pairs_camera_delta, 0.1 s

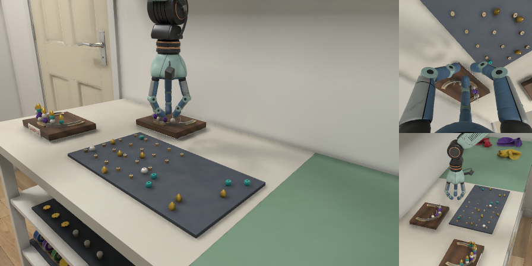R -82 -58 746, -3 93 36, -92 -16 34, 23, tips 0 -20 146, 17 10 146, -17 10 147. Base. Camera 303, 4 -94 -35

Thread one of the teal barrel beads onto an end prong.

position x=-3 y=+22 z=-53 rotation rx=-0.4 ry=+1.9 rz=+0.7 grip=-1 thumb thumb_x=+0 thumb_y=+0 thumb_z=+0 index index_x=+0 index_y=+0 index_z=+0 middle middle_x=+0 middle_y=+0 middle_z=+0 | base forward=+0 left=+0 turn_left=+0.0
